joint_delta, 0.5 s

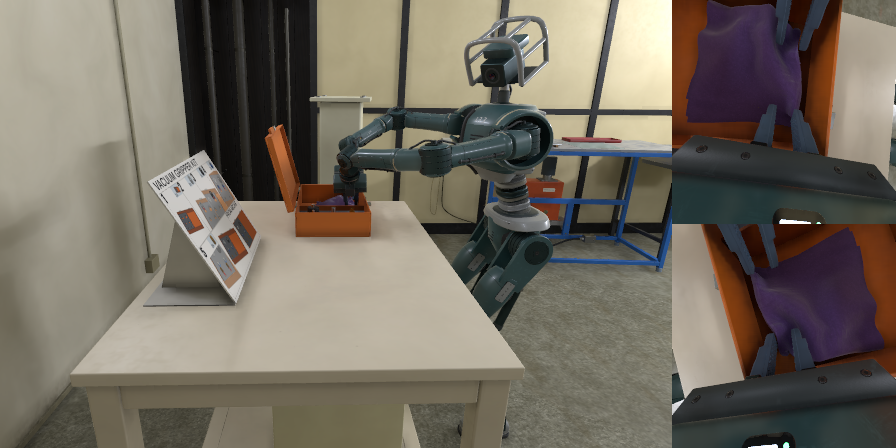R joints 96 31 -112 78 -55 53 -50, 540 -77 42, 0 50 -87, 99 -9 -6, 22. L joints 82 25 -89 70 -69 68 -54, 542 34 46, -9 -50 -86, -100 9 5, 22. Torso joints 400. Base. Camera 645 1495 441, -3 -95 -31, -100 3 1

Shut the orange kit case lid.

R548505520501516552518500 L561503502503537540519500 T497 B500500500
